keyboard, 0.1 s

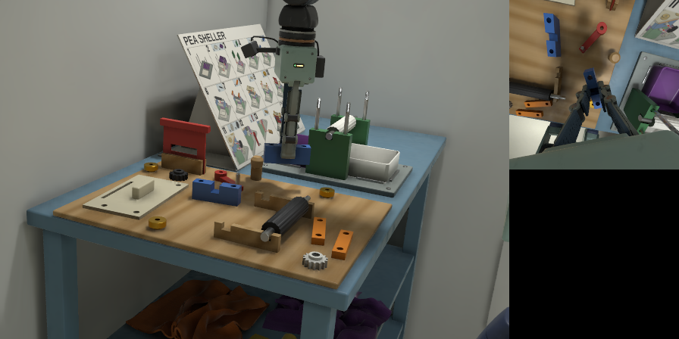R 80 303 1095, 0 100 0, -8 0 100, 19. Base. Camera 1262, 2 31 95, 100 -6 0

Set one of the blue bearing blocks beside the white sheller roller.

> d2 r23 w3 x19
